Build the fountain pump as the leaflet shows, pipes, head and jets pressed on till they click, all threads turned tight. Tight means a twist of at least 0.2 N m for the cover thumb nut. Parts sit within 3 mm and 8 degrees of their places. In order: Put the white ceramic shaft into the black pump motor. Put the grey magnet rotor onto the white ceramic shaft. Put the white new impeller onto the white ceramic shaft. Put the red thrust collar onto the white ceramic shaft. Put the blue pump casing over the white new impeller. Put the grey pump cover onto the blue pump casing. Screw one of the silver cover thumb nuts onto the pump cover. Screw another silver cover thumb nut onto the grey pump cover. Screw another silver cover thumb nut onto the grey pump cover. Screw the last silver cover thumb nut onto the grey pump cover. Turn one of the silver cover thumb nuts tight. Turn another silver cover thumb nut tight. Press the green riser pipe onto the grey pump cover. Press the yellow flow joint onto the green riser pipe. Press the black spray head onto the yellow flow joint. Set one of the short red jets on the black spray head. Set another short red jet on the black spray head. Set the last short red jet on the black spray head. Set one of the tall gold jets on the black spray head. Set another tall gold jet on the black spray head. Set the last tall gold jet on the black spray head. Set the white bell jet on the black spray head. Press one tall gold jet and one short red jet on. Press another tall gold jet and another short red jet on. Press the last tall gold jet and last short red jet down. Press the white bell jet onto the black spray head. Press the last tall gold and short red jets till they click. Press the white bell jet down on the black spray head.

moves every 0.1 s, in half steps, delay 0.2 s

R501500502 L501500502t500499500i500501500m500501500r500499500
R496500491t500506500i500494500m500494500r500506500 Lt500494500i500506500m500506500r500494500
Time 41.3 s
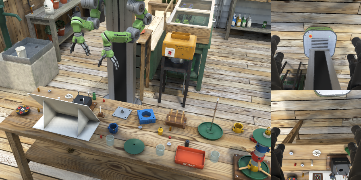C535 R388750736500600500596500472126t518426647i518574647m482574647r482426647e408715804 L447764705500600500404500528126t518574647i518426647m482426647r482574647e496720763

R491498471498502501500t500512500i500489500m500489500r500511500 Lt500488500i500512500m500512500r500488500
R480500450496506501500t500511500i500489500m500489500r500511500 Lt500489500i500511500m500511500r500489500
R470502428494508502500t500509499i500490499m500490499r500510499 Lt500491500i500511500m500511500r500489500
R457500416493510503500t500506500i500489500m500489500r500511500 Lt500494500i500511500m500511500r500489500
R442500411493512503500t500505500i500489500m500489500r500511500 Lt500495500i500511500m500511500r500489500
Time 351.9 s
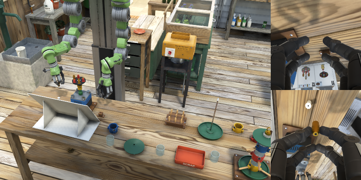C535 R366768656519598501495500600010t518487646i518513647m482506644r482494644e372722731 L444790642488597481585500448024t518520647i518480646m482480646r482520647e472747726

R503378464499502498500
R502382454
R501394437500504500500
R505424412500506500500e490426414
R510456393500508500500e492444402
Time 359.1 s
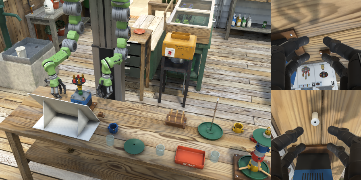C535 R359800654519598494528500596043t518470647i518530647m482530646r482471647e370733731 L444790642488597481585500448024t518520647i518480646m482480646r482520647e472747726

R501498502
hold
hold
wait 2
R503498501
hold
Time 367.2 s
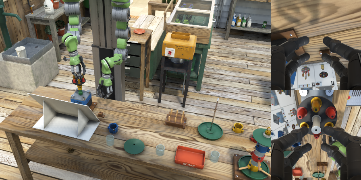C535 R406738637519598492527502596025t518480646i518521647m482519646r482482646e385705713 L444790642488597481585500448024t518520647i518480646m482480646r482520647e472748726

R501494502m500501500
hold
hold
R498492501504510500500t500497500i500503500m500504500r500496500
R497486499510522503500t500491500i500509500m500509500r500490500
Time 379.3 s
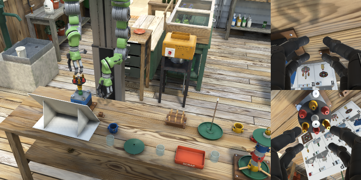C535 R398734637498599489552491415051t519467646i518533647m482533646r482467646e387702714 L444790642488597481585500448024t518520647i518480646m482480646r482520647e472747726

R494526507493534488500
R496520506495522491500
hold
R500502504499504498500
hold
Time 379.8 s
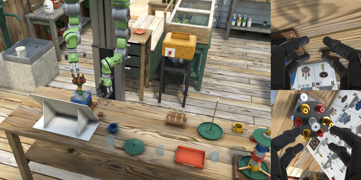C535 R397739638504598483525482405051t519467646i518533647m482533646r482466646e385710718 L444790642488597481585500448024t518520647i518480646m482480646r482520647e472747726

R501500502
R501502502
R501512502503500501500
R503522501
R501524502
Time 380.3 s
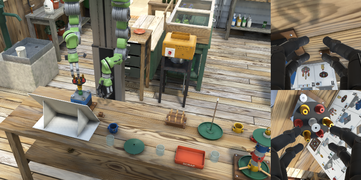C535 R397741638504599483524483405051t519467646i518533647m482533646r482466646e385711718 L444790642488597481585500448024t518520647i518480646m482480646r482520647e472747726

R499518503
R498512505501500502500
hold
Rt500499501
hold
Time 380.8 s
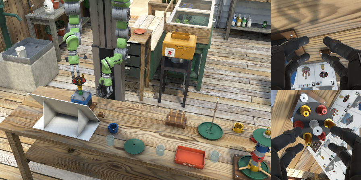C535 R398743638504599483524483405051t519468646i518535646m482533646r482466646e385712718 L444790642488597481585500448024t518520647i518480646m482480646r482520647e472747726

R499512503t500498501
Rt500496501i500500501m500503500r500498500
R500516504t500495501
R500522504
R498528507t500495501
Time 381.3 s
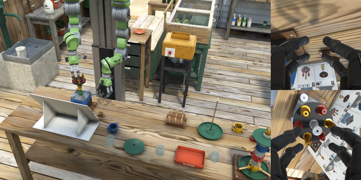C535 R397743638504599483524483405052t518467646i518535646m482535646r482465646e385712718 L444790642488597481585500448024t518520647i518480646m482480646r482520647e472747726

R498536507501502504500t500495501
R498542507t500494501i500500501
R498548505504500505500t500493502
R497548503t500492502
hold
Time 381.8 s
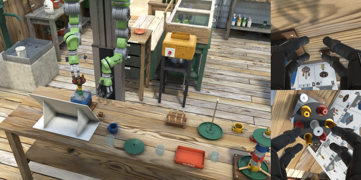C535 R397744639504598481524481405054t518467645i518537646m482535646r482465646e385714719 L444790643488597481585500448024t518520647i518480646m482480646r482520647e472747726

Rt500491503i500497502
Ri500496502
R498548501t500490503
R497550499509500507500i500496502
R497554497
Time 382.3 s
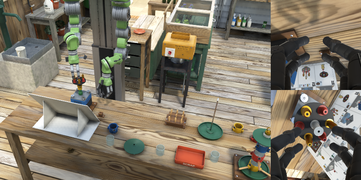C535 R397744639504598482524481405054t518466646i518537646m482535646r482465646e385714719 L444790643488597481585500448024t518520647i518480646m482480646r482520647e472747726

R496554501502500506500t501490502
R495554508495500504500i500497503
R495550504500500504500i500497503
R497542497508500505500i500497503
R500530494510500505500t501489502
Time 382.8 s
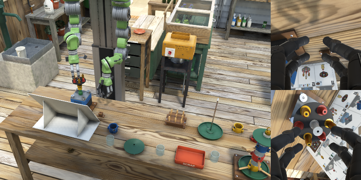C535 R397744639504598479524479405053t518466646i518535646m482535646r482465646e384715720 L444790643488597481585500448024t518520647i518480646m482480646r482520647e472747726

R500520496508500503500i500498503
R499512498505500502500
R498508501i500500502
R499502503t500496501
R500494504t499502500
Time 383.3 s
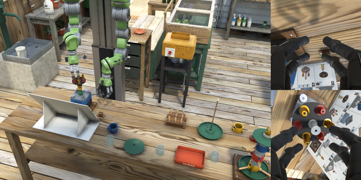C535 R397743637504599483524483404062t519456648i518534649m482535646r482465646e385713718 L444790642488597481585500448024t518520647i518480646m482480646r482520647e472747726

R500484504t499507499i500500499
R500476504500500500500t499508498i500501498
R501482504
hold
hold
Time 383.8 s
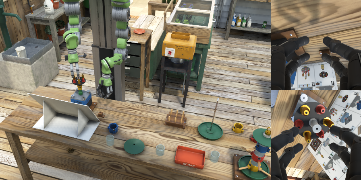C535 R397739638504599484524483404054t518464647i518534647m482535646r482465646e385710717 L444790642488597481585500448024t518520647i518480646m482480646r482520647e472747726

hold
Rt500505500i500495499m500496500r500505500
R499498503503500501500
R501496502505500502500t500505500i500495500m500496500r500505500
R500494500506500504500t500505500i500496500m500496500r500505500
R500494500504500505500t500505500i500496500m500496500r500505500
R501494502506500504500t500505500i500495500m500496500r500505500
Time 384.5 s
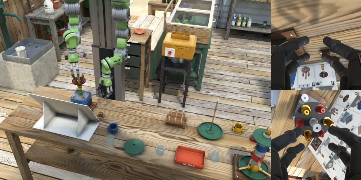C535 R397739638503599486524486404044t518470646i518530646m482532646r482470646e385708715 L444790642488597481585500448024t518520647i518480646m482480646r482520647e472747726

R501494502506502504500t500505500i500495500m500496500r500505500
R501494502506502504500t500505500i500496500m500496500r500505500
R501494502506500504500t500505500i500496500m500496500r500505500
R501494502506500504500t500504500i500496500m500496500r500505500
R501494502506500504500t500504500i500496500m500496500r500505500e503476492 Le499502498
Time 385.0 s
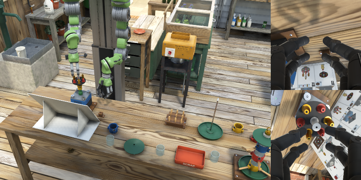C535 R398737637498600493524493403028t518479646i518523646m482525646r482478646e387703713 L444790642488597481585500448024t518520647i518480646m482480646r482520647e472747726

R501494502506500504500t500504500i500496500m500496500r500505500e503474492
R500494500505500502500t500504500i500496500m500496500r500505500e503480492 Le499498498
R500496500503500503500t500504500i500496500m500496500r500505500
R501498502t500504500i500496500m500496500r500505500
R501498502503500501500t500504500i500496500m500496500r500505500
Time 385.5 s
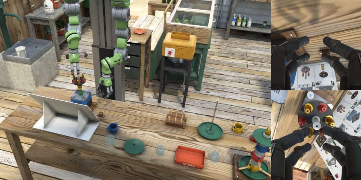C535 R398736637495600498524499403015t518485646i518517646m482519646r482485646e388698711 L444790642488597481585500448024t518520647i518480646m482480646r482520647e472747726

Rt500504500i500496500m500496500r500505500
Rt500504500i500496500m500496500r500505500
Rt500504500i500495500m500496500r500505500
Rt500504500i500495500m500496500r500505500
R499502503t500504500i500495500m500496500
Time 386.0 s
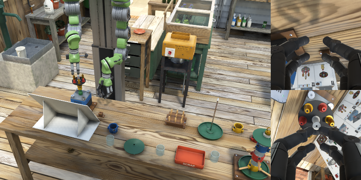C535 R398736637494600499524501403004t518491646i518512646m482514646r482492647e388697710 L444790642488597481585500448024t518520647i518480646m482480646r482520647e472747726

R499512503498502501500i500495500m500496500
R499524503m500496500
R498528505m500496501e500516504 Le499502498
R498526505501500502500m500495500
R497522508t500507497i500490496m500491496r500510496
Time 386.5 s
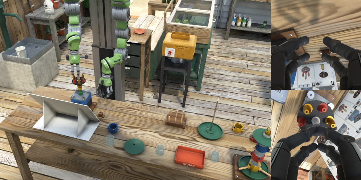C535 R398740637494600498523500403000t518494647i518507647m482509647r482495647e388700711 L444790642488597481585500448024t518520647i518480646m482480646r482520647e472747726

Rt501509496i500490496m500490495r500512495
Rt501510495i500488495m500490494r500513494
Rt500511495i500487495m500488494r500513493
hold
Rt500512494i500485493m500486493r500515492
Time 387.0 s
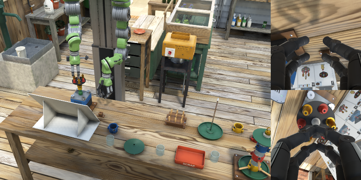C535 R398740637494600498523500403000t518493647i518505645m482508646r482496647e388700711 L444790642488597481585500448024t518520647i518480646m482480646r482520647e472747726

R497524503501500504500t500513494i500484493m500484492r500516491
R497538503502500506500t500514493i500483492m500483491r500517490
R496546506t500514493i500482492m500482491r500518490
R496546506t500515493i500481491m500481490r500519489
R495538504t501516492i500480490m500480489r500520488
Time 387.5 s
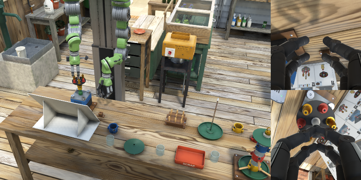C535 R398741637494600498523499403000t518494646i518505645m482507646r482497646e388700711 L444790643488597481585500448024t518520647i518480646m482480646r482520647e472747726

R496528501t501517492i500479490m500479488r500522487
R497516499503498503500i500478489m500477488r500523487
R498506501500500500500t500518491i500477488m500476487r500524486
R499498503t500519490i500476487m500475486r500525485
R499490503t500520490i500475486m500474485r500526484
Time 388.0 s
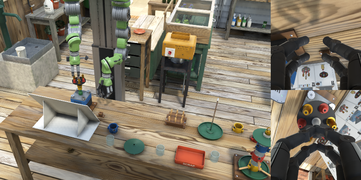C535 R398741637495600499523500403000t518494646i518504645m482507646r482497646e388700711 L444790642488597481585500448024t518520647i518480646m482480646r482520647e472747726

R501482502t501521489i500474485m500473484r500527483
R501474504t501522488i500473483m500472483r500528482
R500478504t500522487i500471482m500471482r500529481
R500488504i500470481m500470481r500530480
Rt500523486i500469480m500469480r500531479
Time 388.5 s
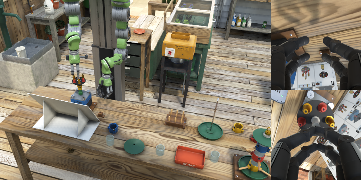C535 R398737637494600498523500403000t519495646i518504645m482507646r482497646e388697711 L444790642488597481585500448024t518520647i518480646m482480646r482520647e472747726

Rt500524485i500468479m500468479r500532478
Rt500525485i500467478m500467478r500533477
R508496505t500519488i500473482m500473482r500526481 L507492502
R527490509499500503500t500495498i500499497m500498496r500500496 L517478500
R551488515498500507500t500467501i500532502m500530502r500466502 L540470497
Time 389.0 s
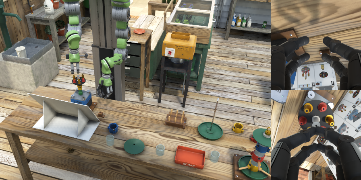C535 R398736637494600498523500403000t518495646i518504645m482507646r482498646e388697711 L444790642488597481585500448024t518520647i518480646m482480646r482520647e472747726

R577490522496500512500t500459501i500545503m500541502r500455502 L568474493
R589500524497498514500i500539502 L582490490
R586518522498500511500i500520499m500518499r500480499 L580512490
R567528517497500510500t500497499i500506499e536514503 L564526492
R541526512r500498499e523508504 L541526495499498498500
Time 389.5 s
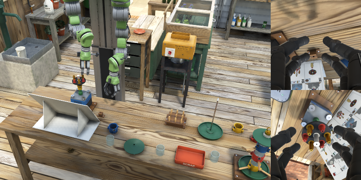C535 R420737642483598496523500403078t518453647i518547647m482546647r482454647e399697712 L463787640487597481585501448024t518520647i518480646m482480646r482520647e473747726

R518518508499500503500e511508502 L519516499e501498502
R504506505r500501500 Le501494502
Rm500499500
Rt500501500i500499500
hold
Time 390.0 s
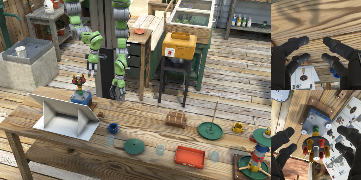C535 R424740643480598495523500403078t518453646i518547647m482547647r482453647e402698713 L467790639488597481586500448024t518520647i518480646m482480646r482520647e474747726

L501500502
R496496501499500498500t500502500i500498500m500497500r500503500
R486480501499500496500t500508500i500493500m500492500r500508500
R467466498495498491500t500511500i500489500m500488500r500512500
R436468490492498484500t500502500i500498500m500499500r500501500
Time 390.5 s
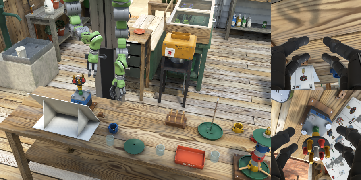C535 R422737643483598494524498403067t518459646i518542647m482542647r482458647e401698713 L468791639488597481586500448024t518520647i518480646m482480646r482520647e474747726

R408480484492498479500t500512498i500482497m500482497r500518497
R401500483493498477500t500502500i500498500m500497500r500503500
R413520485492496479500t500505500i500492499m500492499r500508499
R438528490492498486500t500499501i500503501m500503501r500497501
R464524495495498491500i500501500
